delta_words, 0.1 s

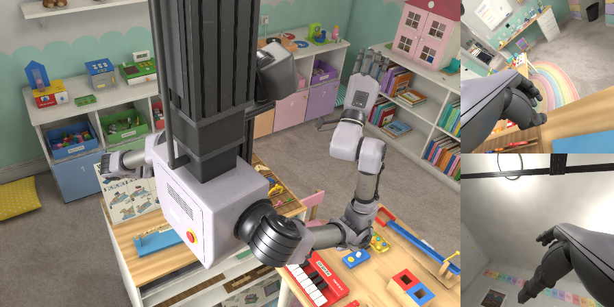R 366 479 936, 39 -4 92, 0 -100 -4, 96, tips 15 -12 123, 26 105 124, 5 106 125, -16 106 122, -40 102 103. L -68 1228 1052, 0 100 -1, -64 1 77, 23, tips 15 -27 125, 22 -68 126, 5 -62 124, -11 -40 66, -27 -37 59. Base. Camera 1388, 1 64 77, 100 -2 0

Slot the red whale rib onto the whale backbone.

Rt500500500i500500500r500500500 L open 32t501533499i503469500m500519463r500500500l500500500 B500500500
